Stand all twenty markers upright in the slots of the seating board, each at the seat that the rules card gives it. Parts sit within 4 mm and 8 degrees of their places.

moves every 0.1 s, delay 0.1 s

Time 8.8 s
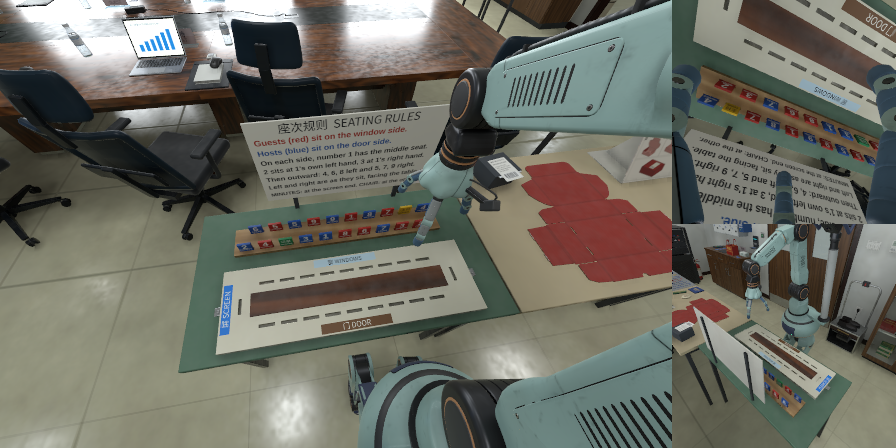C556 R554607329500600499400500493142t500418647i571541647m429541647e555504252

hold
B499502500
B495508500
B490517500
B485524500
B482529500
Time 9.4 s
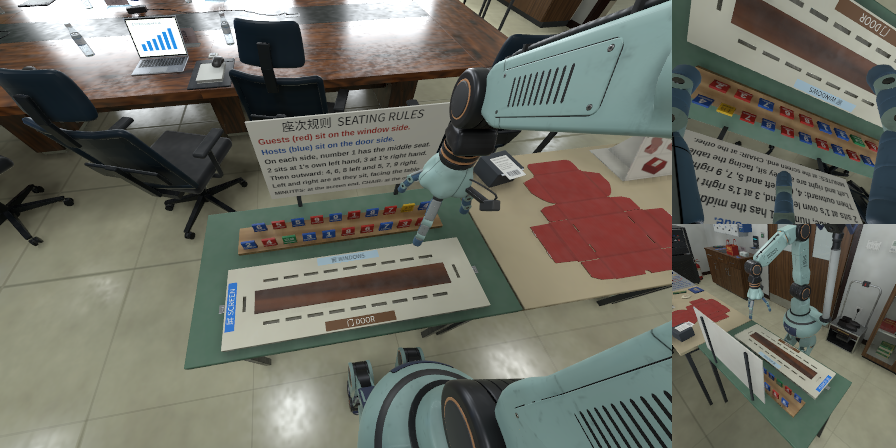C556 R554608328500600499400500493142t500418647i571541647m429541647e555504252

B480531500
B480531500
B482528500
B485523500
B490516500
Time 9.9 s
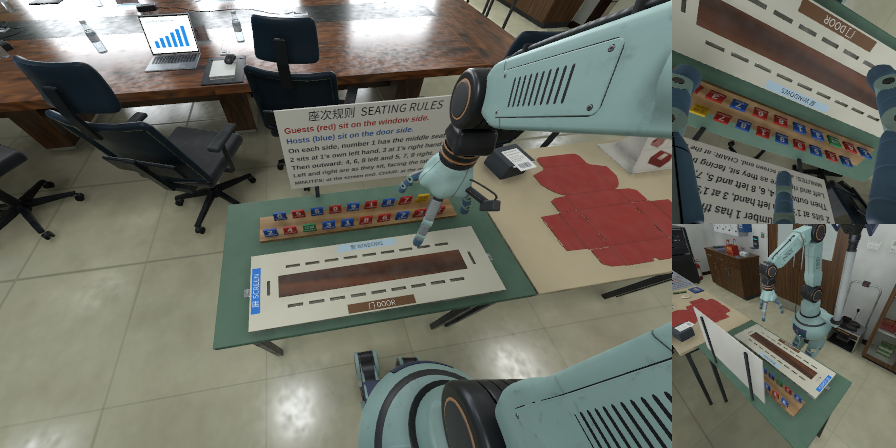C556 R554607329500600499400500493142t500418647i571541647m429541647e556504253

B495509500
hold
hold
hold
hold
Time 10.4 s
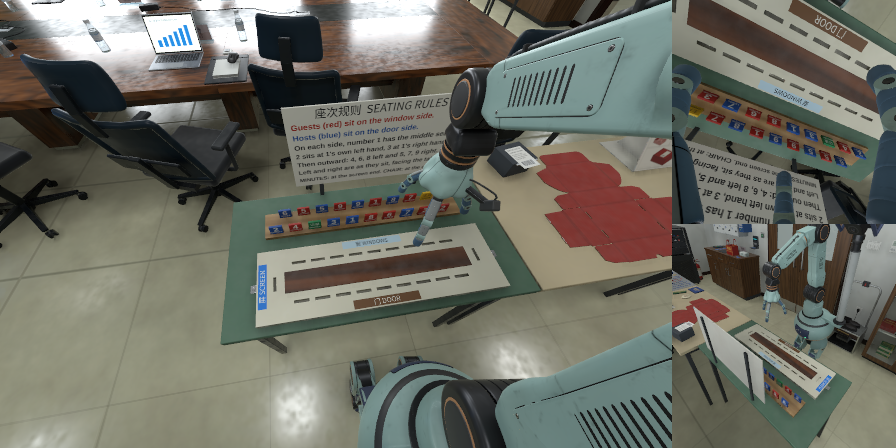C556 R554607329500600499400500493142t500418647i571541647m429541647e554504251

hold
R489505507500504500500t500507500i494497500m506497500
R478512514500508500500t500512500i490494500m510494500
R468517521500513500500t500511500i490494500m510494500
R462520524500516500500t500509499i491495499m509495499
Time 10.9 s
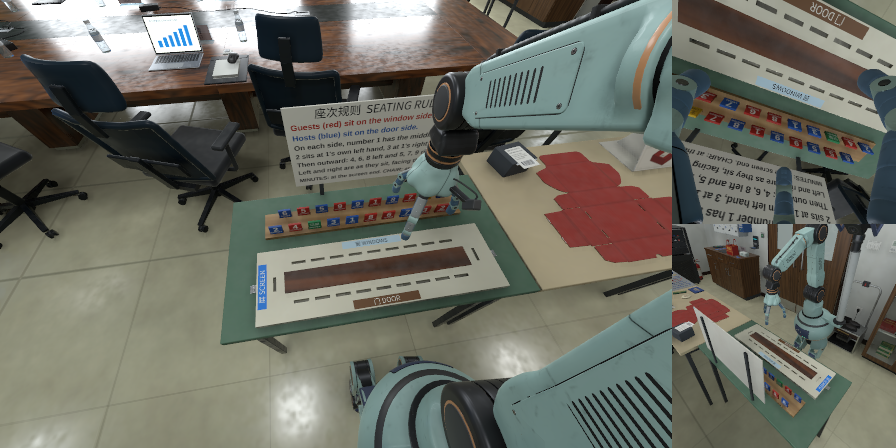C556 R548611333500600499400500501129t500428647i563536647m437536647e554505256

R461520524500517500500t500506500i491495500m509495500
R462520524500518500500t500505500i490495500m510495500
R463519523500519501500t500505500i490494500m510494500
R465518522501519501500t500507500i490494500m510494500
R466518522501518501500t500508500i490494500m510494500
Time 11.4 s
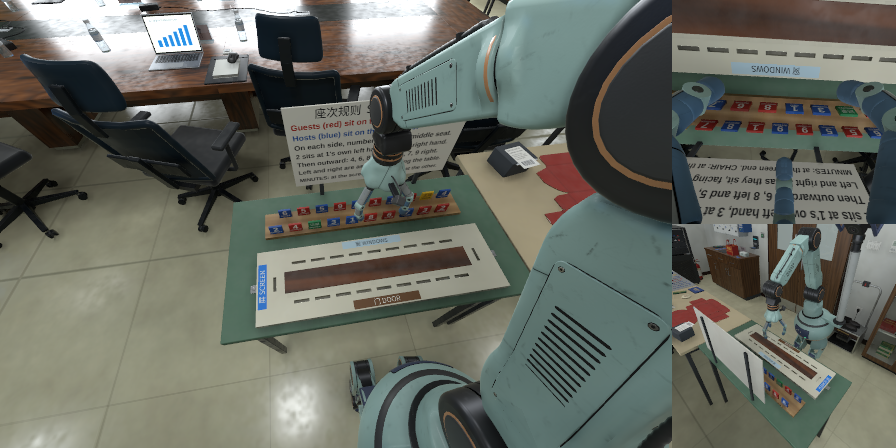C556 R529620344501600498405502531103t500437647i550529647m450529647e548511274

R466517521500518500500t500508500i490494500m510494500
R467517521500518500500t500508500i490494500m510494500
R468517521501518501500t500509500i490494500m510494500
R468517520501518501500t500509500i489494500m511494500
R468517520500518500500t500511500i489494500m511494500
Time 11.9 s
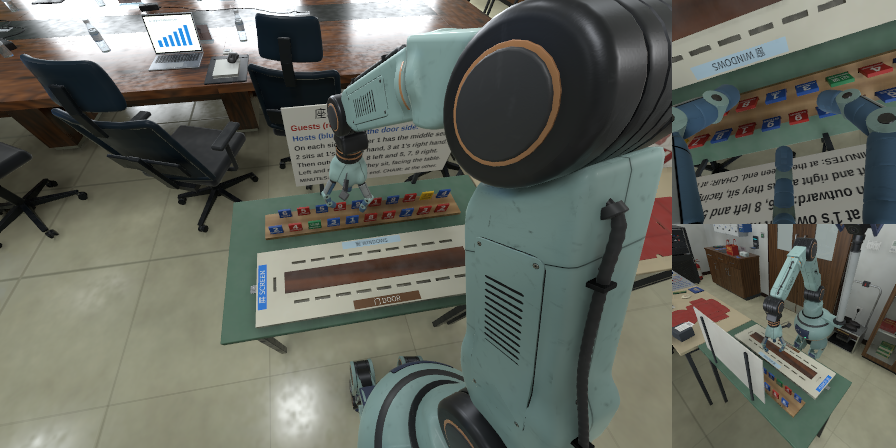C556 R509631357501600498423502564068t500451647i534519647m467519647e539521289

R467517521500518500500t500512500i489494500m511494500
R467517521501518501500t500512500i491494500m507496500
R466518521501518501500t500512500i495497500m505497500
R466520521500518500500t500513500i497498500m504498500
R466523522500518500500t500503499i495497498m505497498
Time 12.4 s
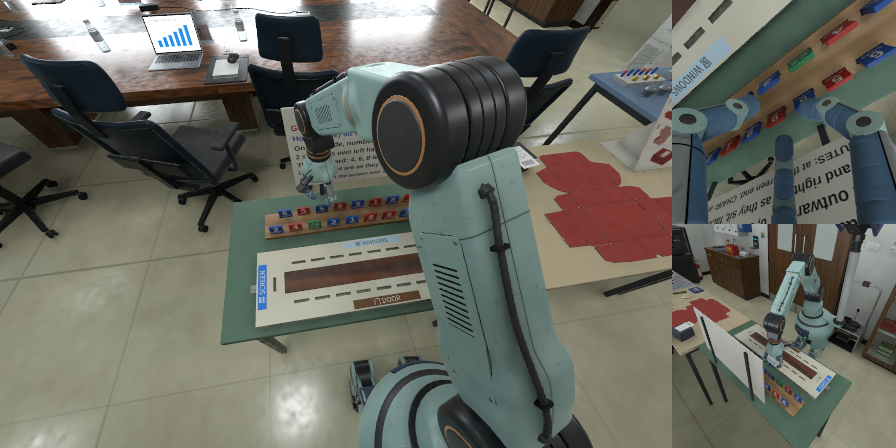C556 R493639367501600497446503584038t500468647i521512647m478513647e528534301

R466527522501518500500t500509496i486492493m514491493
R469531520501517500500t500504499i496498498m504498498
R473535517501516501500t500510497i491495496m509495496
R483532511501513501500t500514495i487493493m513493493
R492526505501509501500t500498501i504503502m496502502
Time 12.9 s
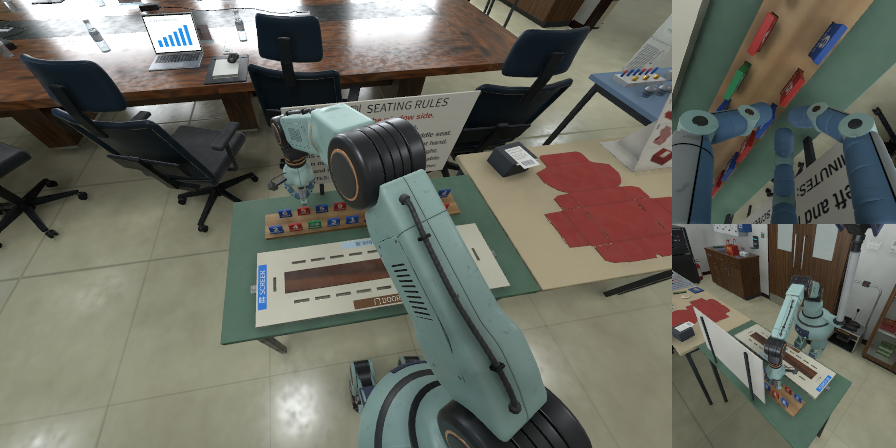C556 R475657378501600497479503598011t500482644i510506642m490506642e516556311

R498515502t500493504i512507506m488507506
hold
hold
R500499500500500500500
hold
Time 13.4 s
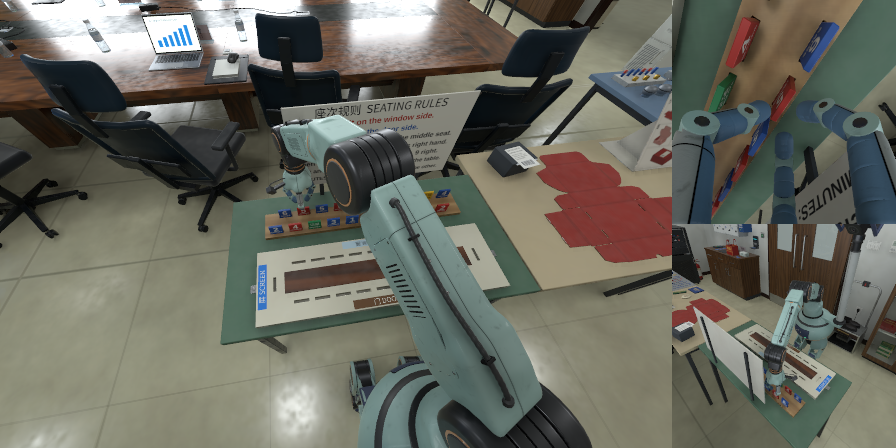C556 R474662379500600497484503599027t500478646i518511647m482511647e514562313

hold
R501508501
R501516502t500505500i495497500m505497500
R501519502
R501519502t500505500i495497500m505497500
R501518501t500505500i495497500m505497500
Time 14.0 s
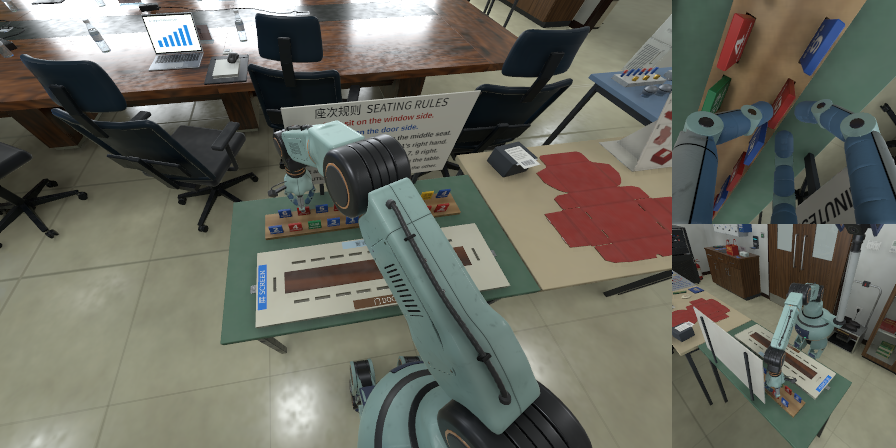C556 R474667380500600497484503599021t500481647i516509647m484509647e514565314

R500515500t500505500i495497500m505497500
R499508500t500505500i495497499m505497499
Rt500504498i494496497m506496497
Rt500513492i484490489m516490489
Rt500520487i476485481m524485481
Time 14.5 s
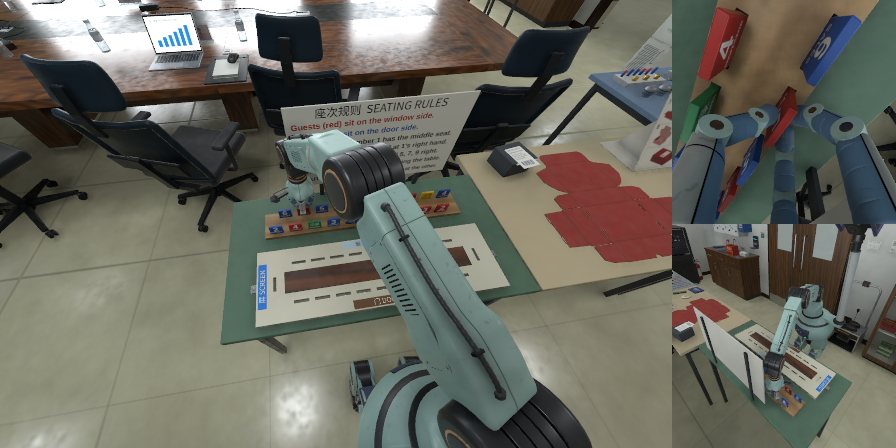C556 R474673380500600497484503599010t500486647i510507647m489507647e513569316

Ri480486484m520487484
R500500500t500521487i479485483m520485483
R500498500t500522487i479484482m521485482
R500487500m521484482
R501474499
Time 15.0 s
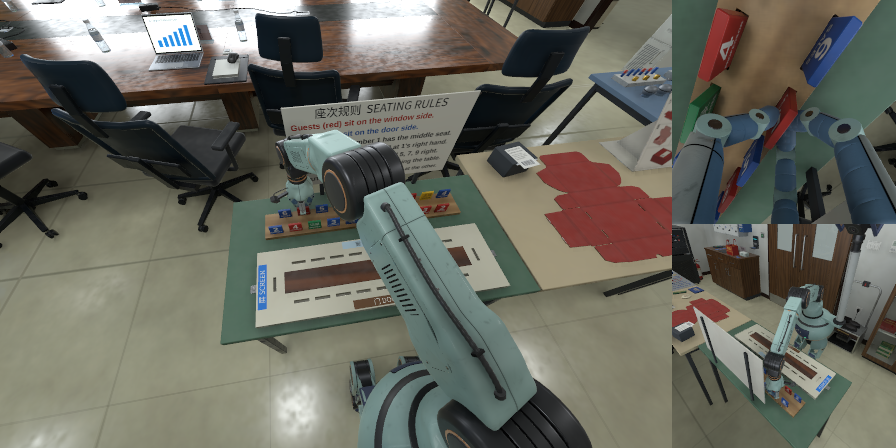C556 R474673380500600497484503599003t500487645i505506644m494506644e513569316

R506467492
R511469483
R519479472
R526490463
R530496457
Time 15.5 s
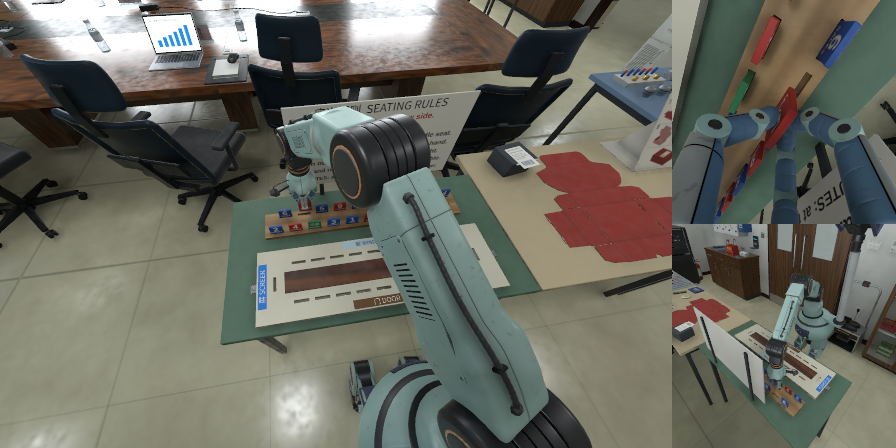C556 R479659373500600498484502599003t500487645i505505644m494505644e518552310

R531499456t500522486i480483482m520483482
R530500456
R530501456
R529504458
R527508461
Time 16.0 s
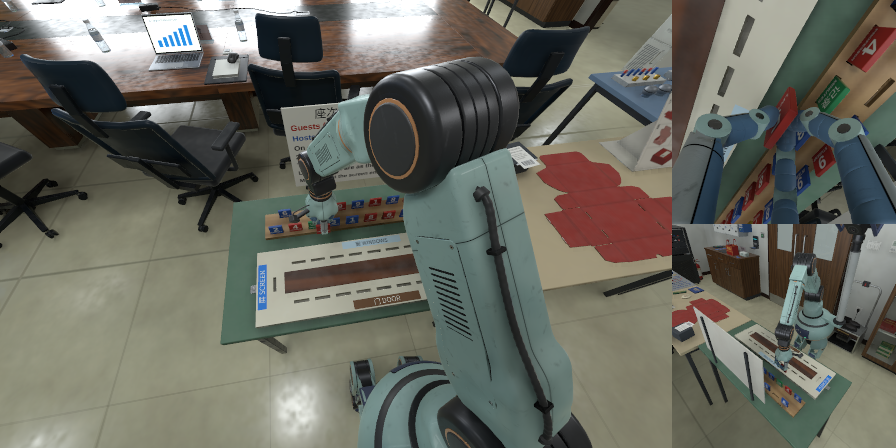C556 R494658352500600498484502599003t500487645i505505644m494505644e527533299

R519514473
R510518486
R504513495i481482482m519482482
hold
R500500500
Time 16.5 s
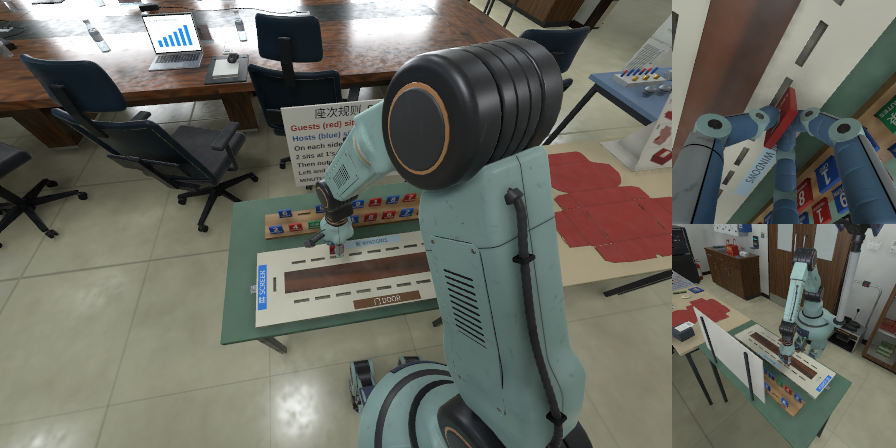C556 R504665337500600498484503599003t500487645i505505644m494505644e529530296

hold
R500501500
R500505499
R501509497501499500500
R501512497
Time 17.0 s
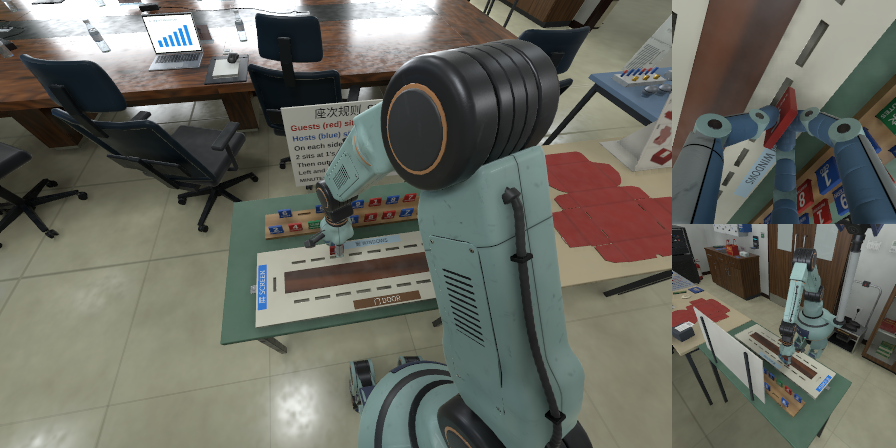C556 R504665337500600497484503599003t500487645i505505644m494505644e529530297

R500514499
R500515501
R500514500i482482483m518482483
R500508500
hold
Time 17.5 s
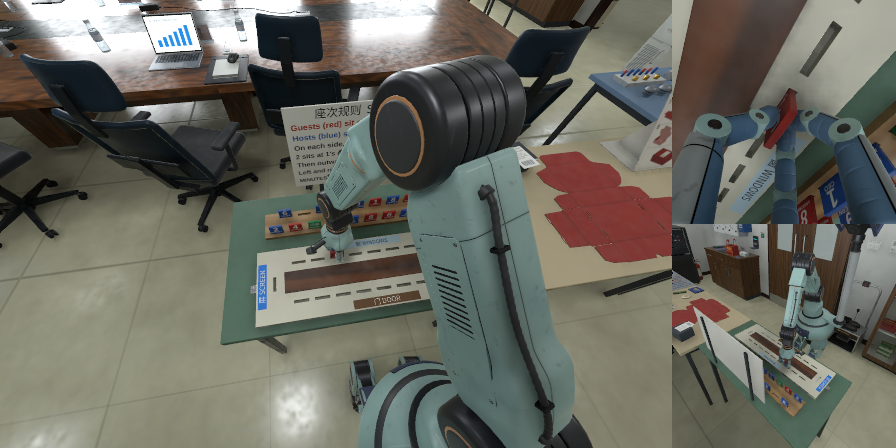C556 R504673336500600498483502599003t500487645i505505644m494505644e527534300

hold
R500501500t500518490i486486488m515488489
Rt500506497i495495497m505495497
R500501501t500499500i501500500m499500500
Rt500497500i503501500m497501500
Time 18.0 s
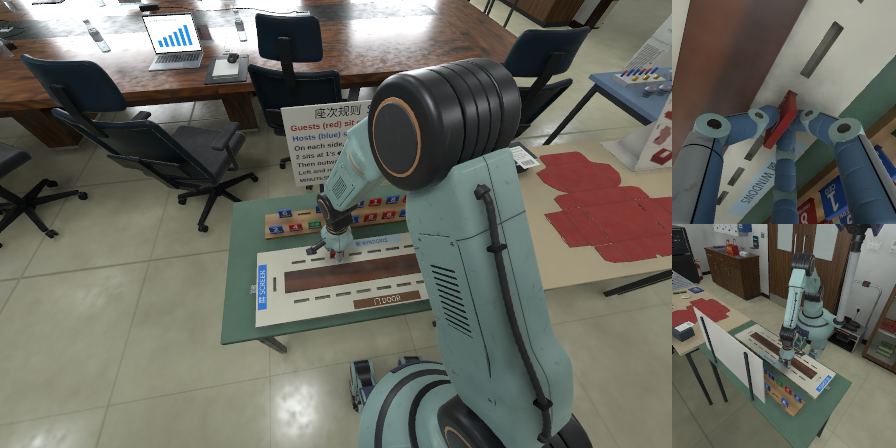C556 R504673336500600498483502599004t500486646i506505645m494505645e527535301

R500501500t500496500i504502500m496502500
Rt500492500i511505501m489505501
Rt500492501i512505502m489505502
R500494500t500497501i508503502m492503502
R500483500
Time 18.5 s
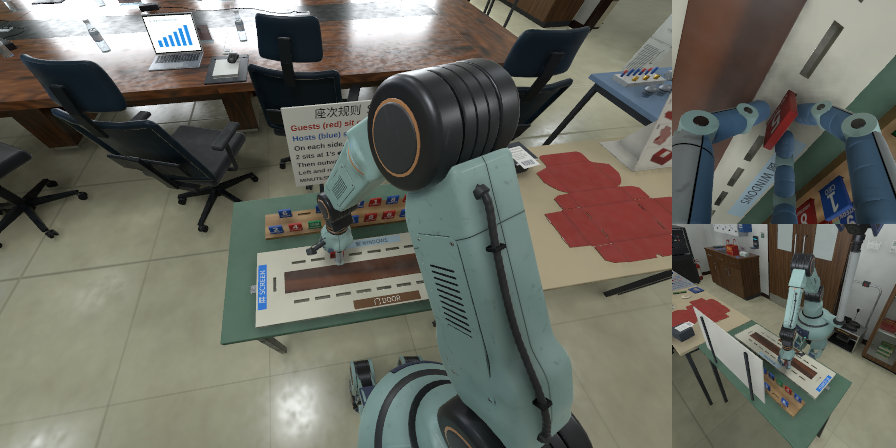C556 R504673336500600498483502599026t500477646i517510646m483510646e527535301

R500476505
R499477516
R497485529
R496494541
R496500547500501500500
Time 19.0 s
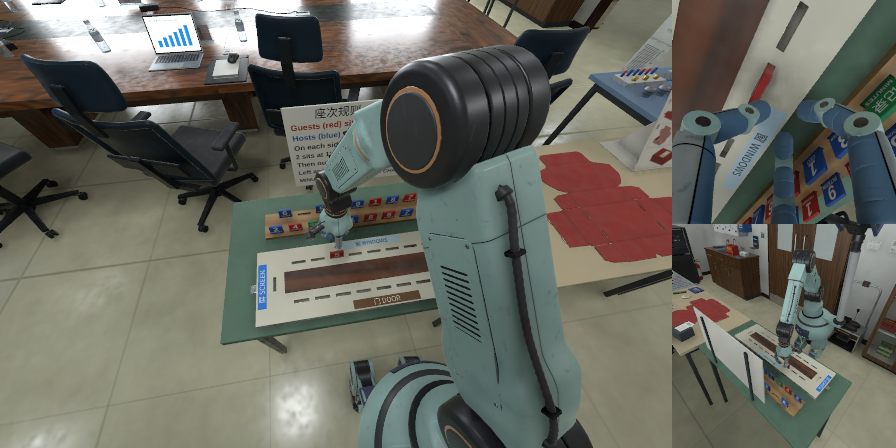C556 R504664343500600498483502599027t500478647i519511647m481511647e529531299

R496503547
R496503542
R497502532
R499501520
R500501509
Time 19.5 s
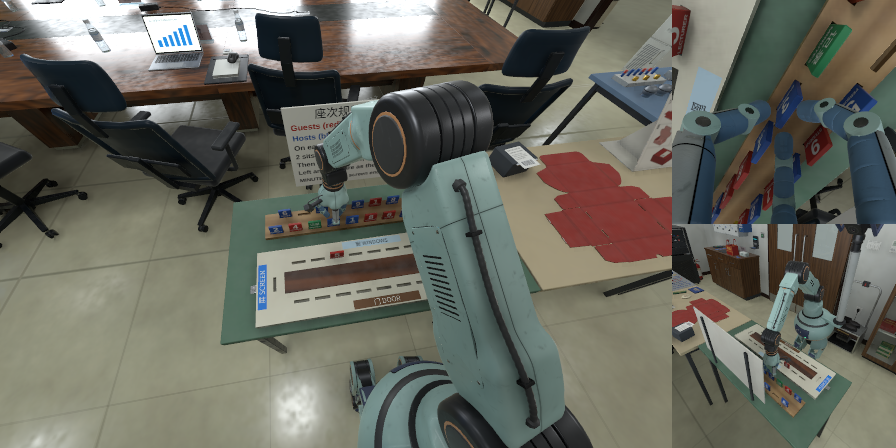C556 R502665366500600498484502599027t500478647i519511647m481511647e528543308

hold
hold
R499500500500500500500
hold
R500500500
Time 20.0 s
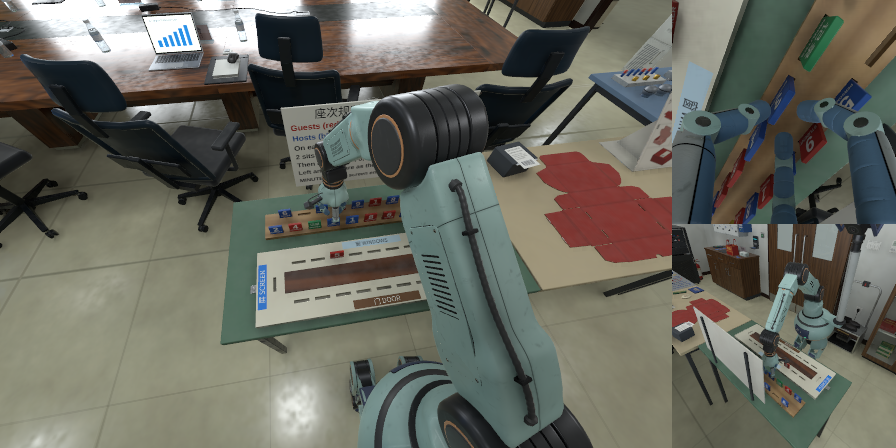C556 R501665368500600498484502599027t500478647i519511647m481511647e528545309

R500502500
R500508500
R500513500t500506500i496497500m504498500
R500515501
R500514500t500506500i495497500m505498500
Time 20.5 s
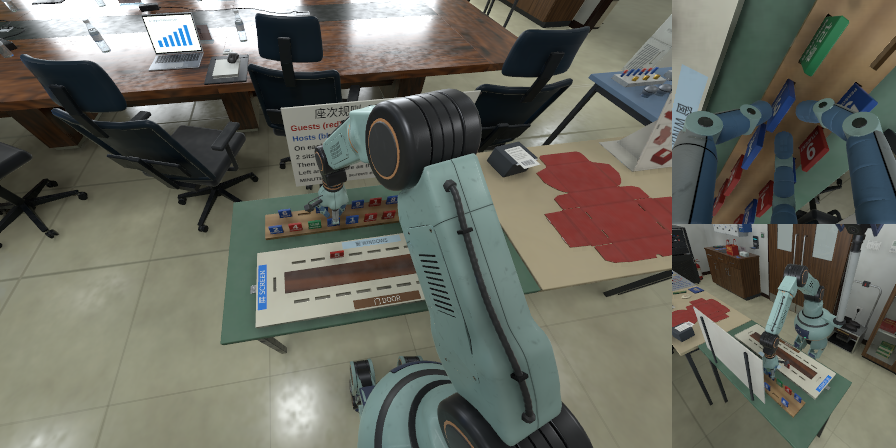C556 R501669368500600498484502599023t500481647i517510647m483510647e528546310

R500512500t500506500i495497500m505497500
R500508500t500506500i495497500m504497500
R500504500t500501500i495497500m505497500
Rt500505498i495497498m504497498
Rt500514493i486491491m514491491
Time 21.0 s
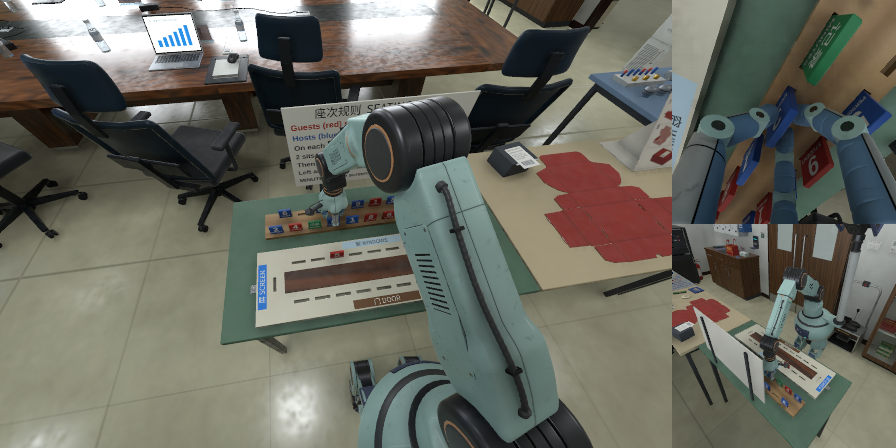C556 R501673368500600498484502599011t500486648i511507648m489507647e527550312

Rt500521488i479487484m521487484
Ri482487485m518487486
Ri486487489m513488490
R500493501i486486488m513487489
R500481501m514487489
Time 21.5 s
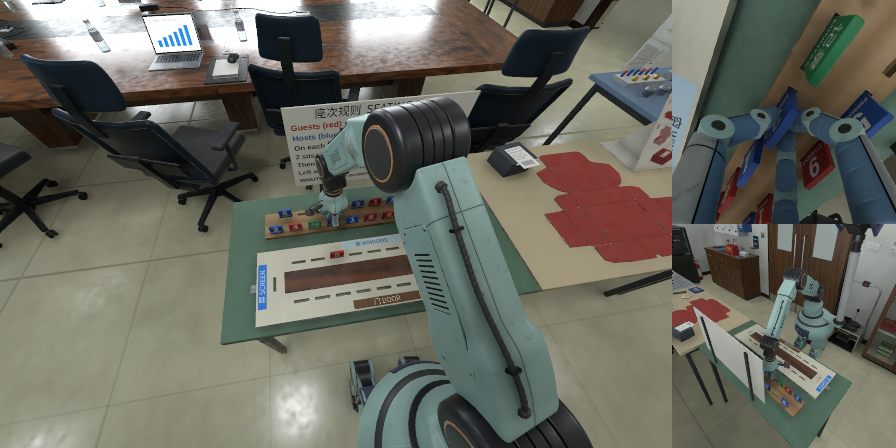C556 R501673368500600498484502599003t500488647i506506644m494506644e527550312

R503471497i486485488m514486489
R509467490
R518472481
R528483471i483488486m517488487
R535494465
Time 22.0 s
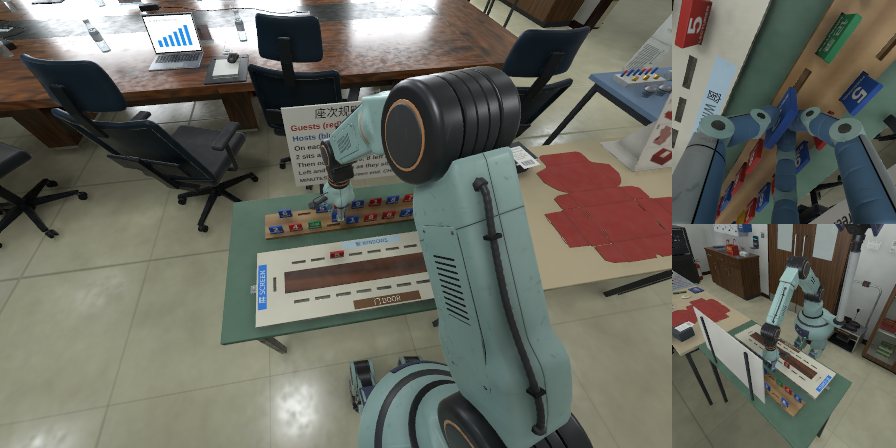C556 R505660364500600498484502599003t500488647i506506644m494506644e531538306

R538499463
R538500462
R538500461
R538500461
R537500462
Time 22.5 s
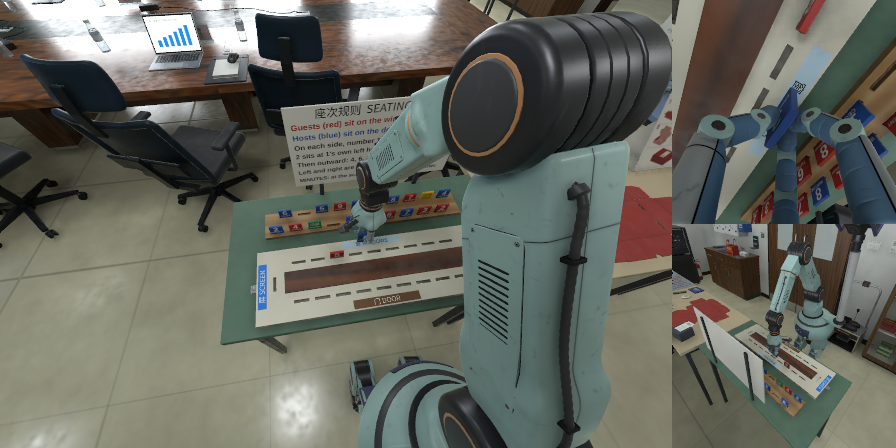C556 R527658342500600499484501599003t500488647i505506644m494506644e541525295

R537500463
R538500462
R538502462
R536505464
R530510470
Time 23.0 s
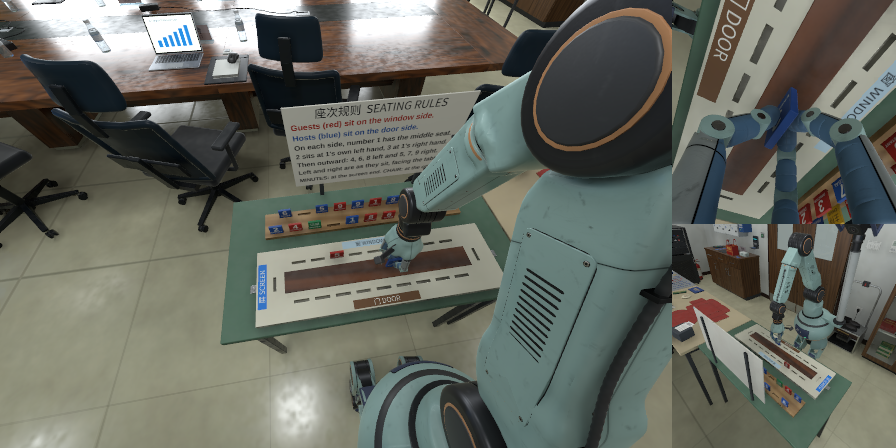C556 R548659321499600498484501599003t500488647i505506644m494506644e550517286

R519516481
R509517491
R503509497
R501502499500500499500
hold
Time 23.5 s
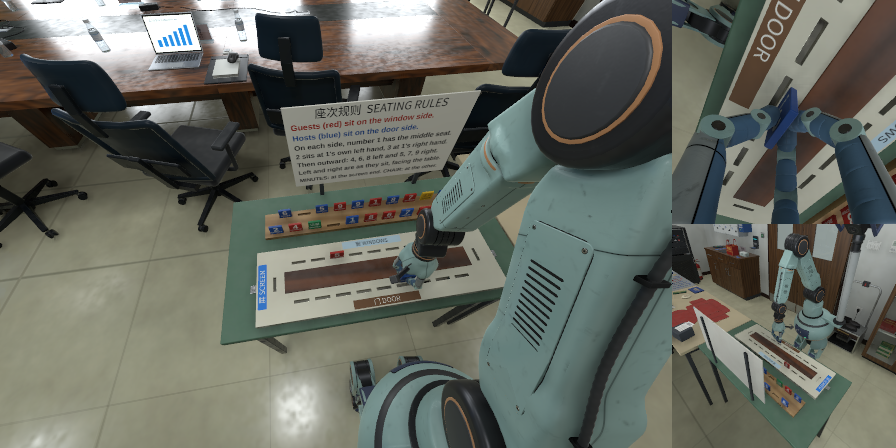C556 R555665314500600498484502599003t500488647i505506644m494506644e554519288

hold
hold
hold
R499505498499500500500
R499511496498500499500
R500513498498500499500
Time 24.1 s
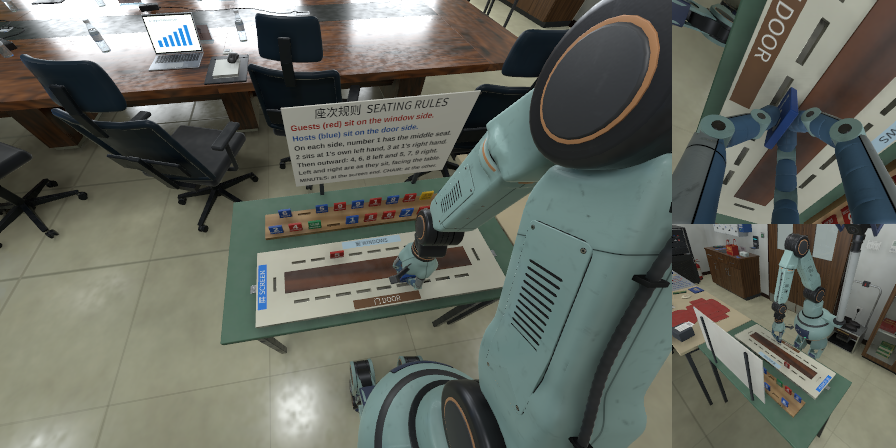C556 R555665313500600498484503599003t500488647i505506644m494506644e554519289

R500511500
R500510500
R500509500
R500508500
R500508500
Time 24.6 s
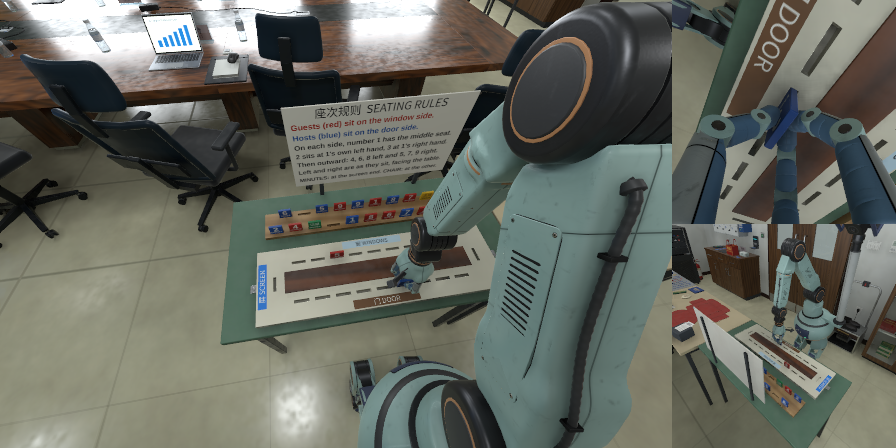C556 R555671313501600496484505599003t500488647i505506644m494506644e554524295

R500505500
Ri484487487m516487487
Rt500519489i483487486m517487486
Ri482486486
Rt500515492i486489490m513490490
Rt500505498i495496497m505496497
R500501501t500499500i501501500m499500500
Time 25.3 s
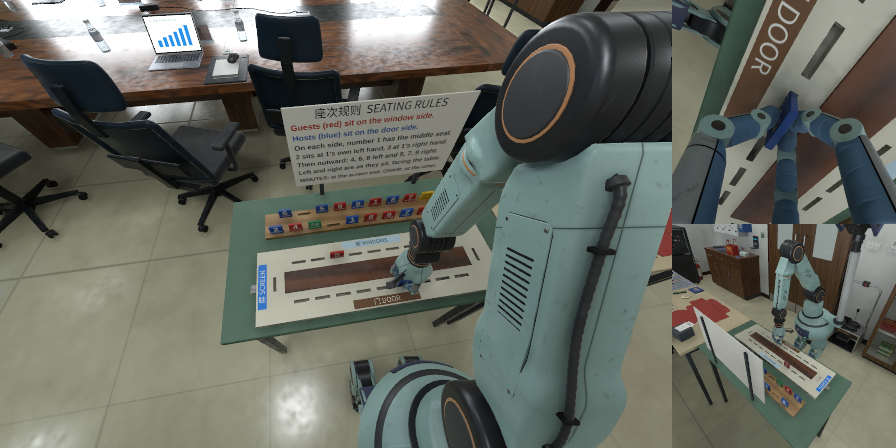C556 R555673313501600496484504599003t500488646i505507644m494507644e554525297

Rt500497500i503502500m497502500
Rt500495500i504502500m496502500
Rt500491499i509503501m491503501
Ri509503502m491503502
R500500500t500496500i508502502m492502502
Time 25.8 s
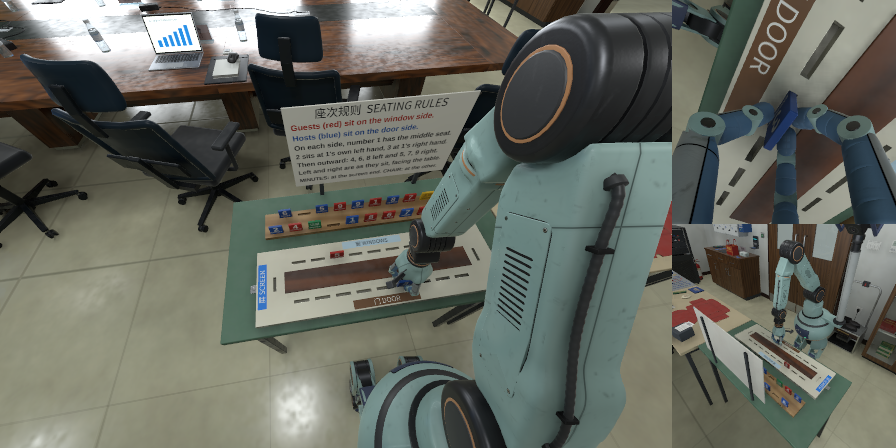C556 R555673313501600496484504599018t500480646i512509645m487509645e554525297

R500495500
R500482501
R500474507t500501500
R498476522i501500500
R497485537
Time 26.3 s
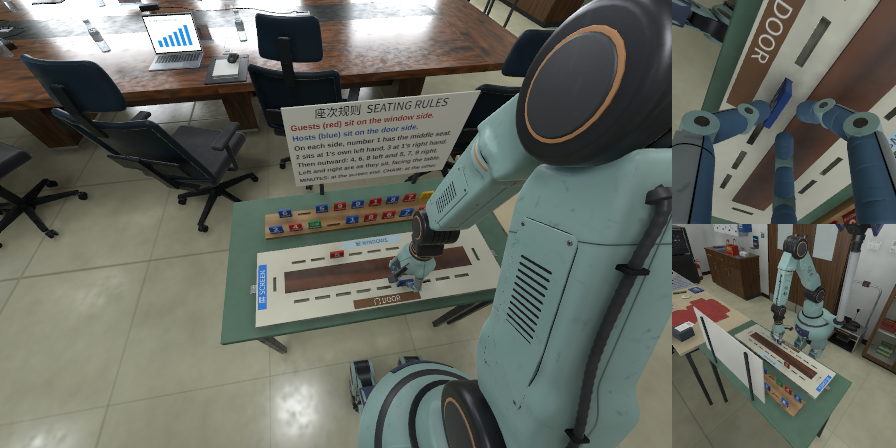C556 R555666316501600496484504599027t500478647i518511647m482511646e554521292

R497494548
R496500554
R496502555501500501500
R496502555
R496502555
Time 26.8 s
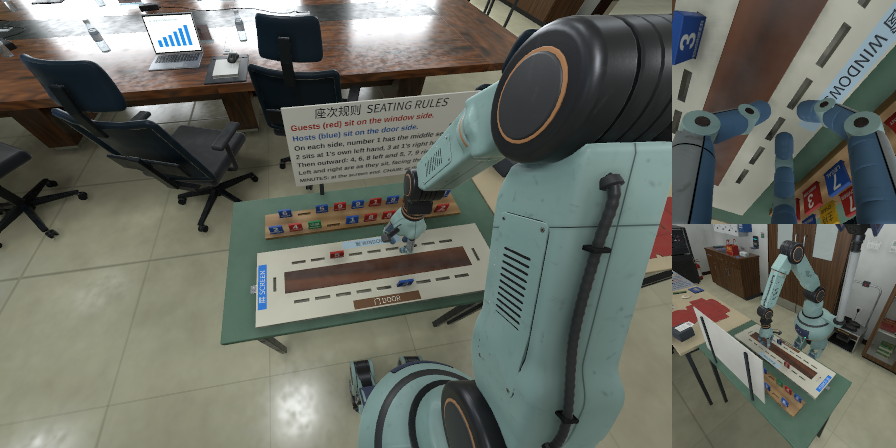C556 R553663340501600496484504599027t500478646i519511647m482511646e553526298

R496502556501500500500
R496502554
R496502549502500500500
R497502539
R498501525
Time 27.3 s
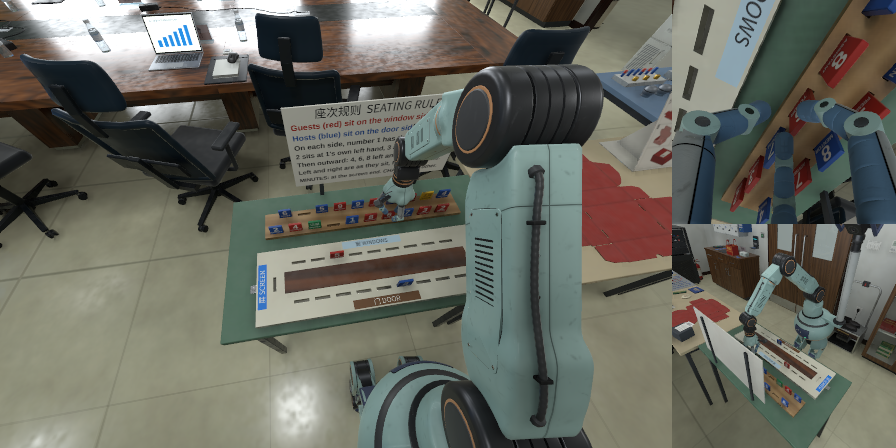C556 R551665369501600496484504599027t500478646i519511647m482511646e552539310

R499500512
hold
hold
R500505500
R500511501t500505500i496498500m504498500
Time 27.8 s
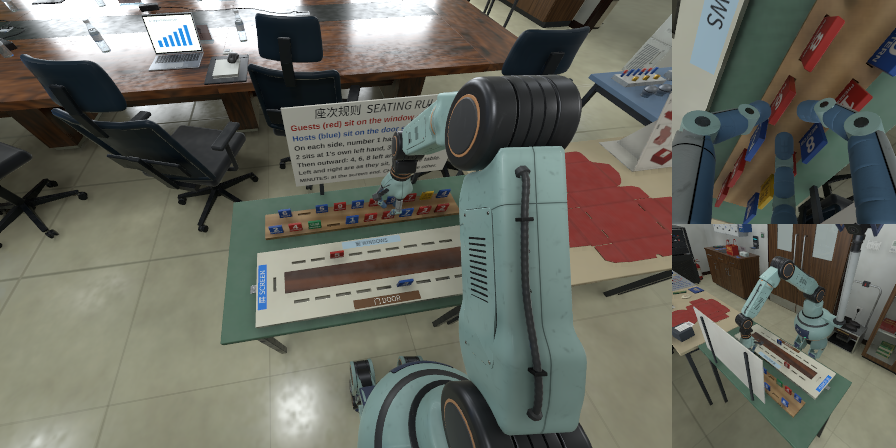C556 R550665376501600497484503599027t500478646i519511647m482511646e552543313

R500514501
R500515500t500505500i496497500m504498500
R500513500t500505500i496497500m504497500
R500510500t500505500i496497500m504498500
Rt500505500i495498500m504497500
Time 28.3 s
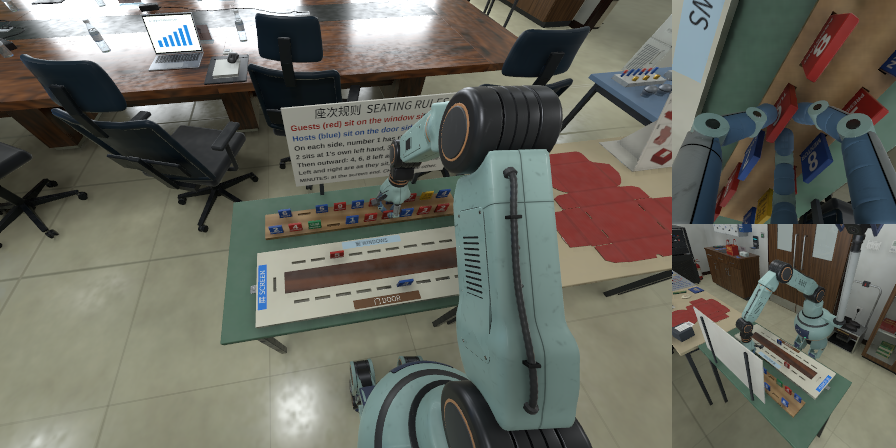C556 R550672376501600498484503599015t500485647i514508647m487508647e552547316

R500502499t500499500i499500500m504497500
Rt500505498i495496497m505496497
Rt500514493i484490490m515490490
Rt500522488i476485482m523486482
Rt500523486i478485482m522485482
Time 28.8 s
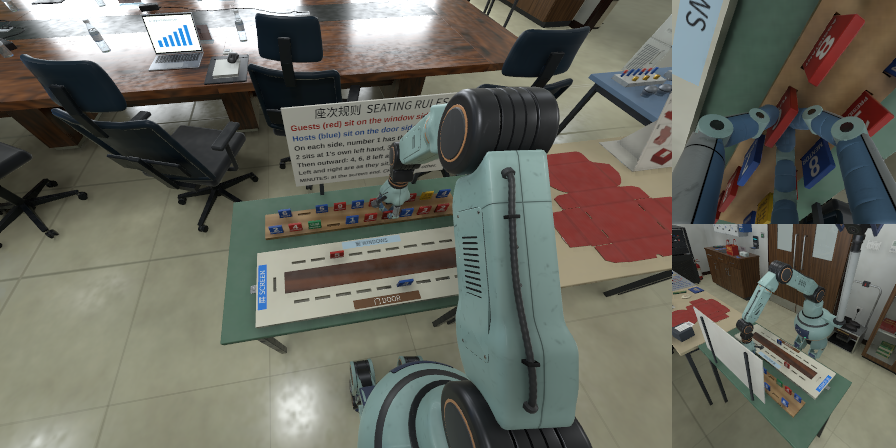C556 R550673376501600498484502599004t500487647i506506644m493506644e552548316

R500497501t500523486i481486485m519486485
R500486501i482486485
R501474499t500522487m518485485
R507468494i482485486
R515469487
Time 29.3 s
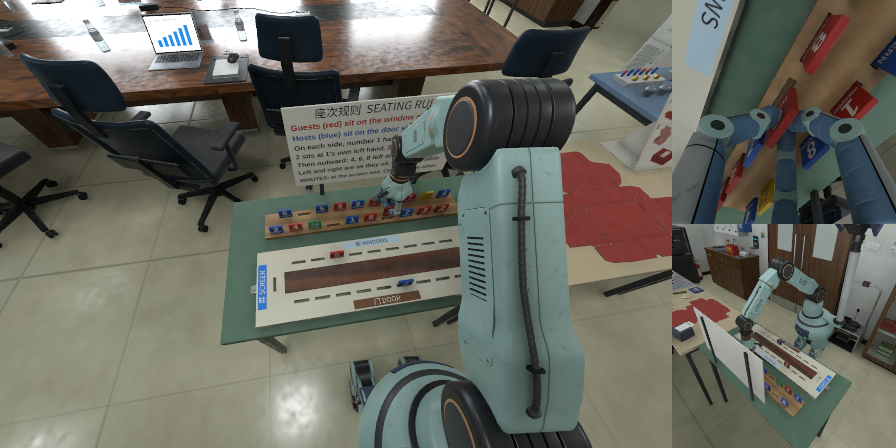C556 R551666375501600498484502599003t500488646i505506644m494506644e552544314

R526478477i483485486m517484486
R535490469
R540497466
R540501466i484484486m516484486
R539505466
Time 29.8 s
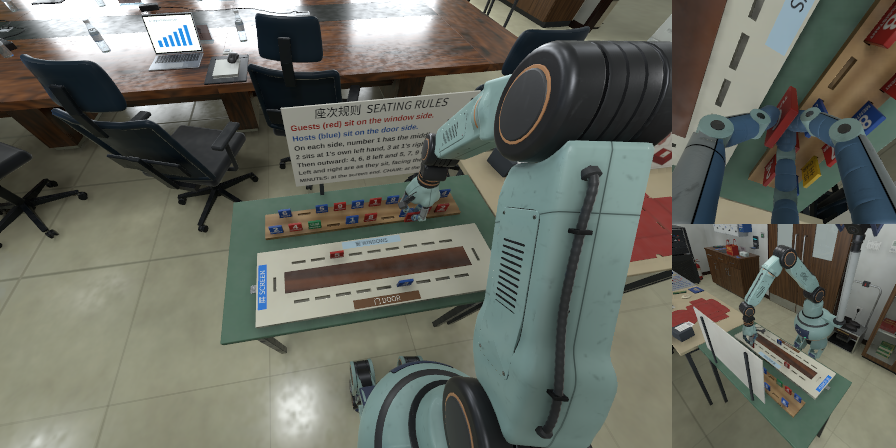C556 R567658361500600498484502599003t500488646i505506644m494506644e559532304

R535509470t500521487i485484487m515484487
R523515480m514484487
R512519490i486485487
R504513496
R501504499
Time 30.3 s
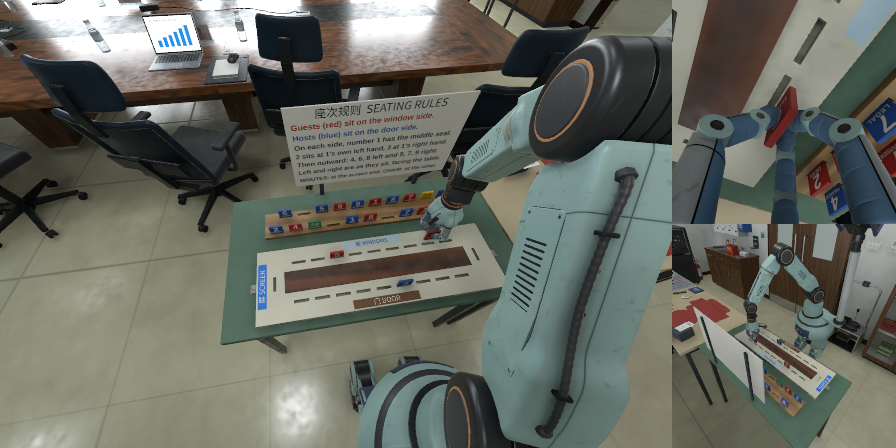C556 R580665349500600498484502599003t500487646i505506644m494505644e567530302

hold
hold
R500504499t500522487i486484488
R500508497499499499500
R500512497
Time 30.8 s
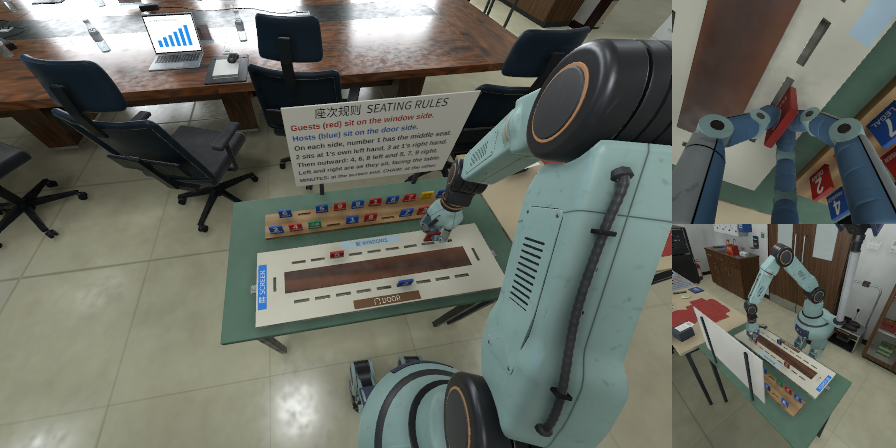C556 R581666349500600497484503599003t500487646i506506644m494505644e567531302

R500514499t500523486i487484488m513484488
R500515500
R500513500
R500508500i488484488m512484488
R500503500
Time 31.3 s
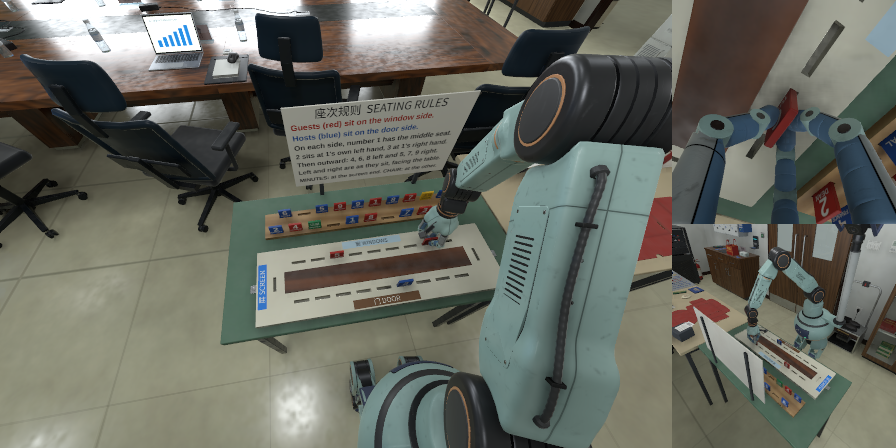C556 R581673348501600497484503599003t500488646i506506644m494505644e568535306

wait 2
Rt500512494i493493495m507492495
R500501501t500501500i499500500m501500500
Rt500498500i502501500m498501500
Rt500496500i504502500m496502500
Rt500492499i509504500m492504500
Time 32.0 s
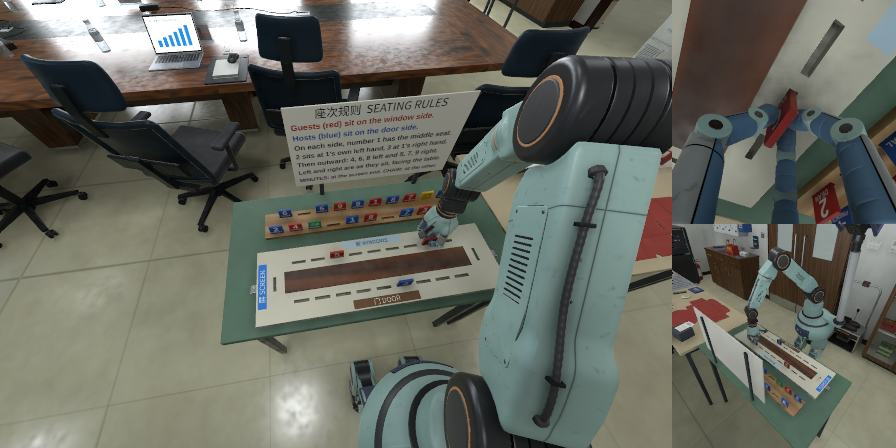C556 R581673349501600497484503599007t500485647i507507645m493507645e568536307

R500500500t500491499i511504501m490504501
Rt500495500i509503502m492503502
R500494500t500499500
R500481501m497501501
R499474507t500501500
